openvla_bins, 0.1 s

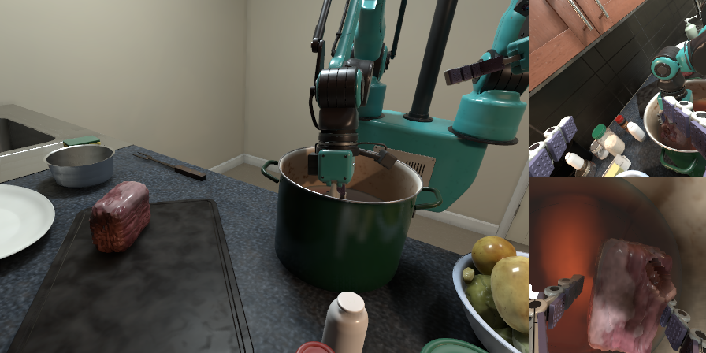R 123 112 557, 1 98 19, -33 18 -93, 94. L 310 -155 440, -89 30 -34, -35 1 94, 116. Camera 382, 5 -91 -42

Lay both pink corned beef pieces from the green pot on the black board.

128 128 128 128 128 128 206 128 128 128 128 128 128 255
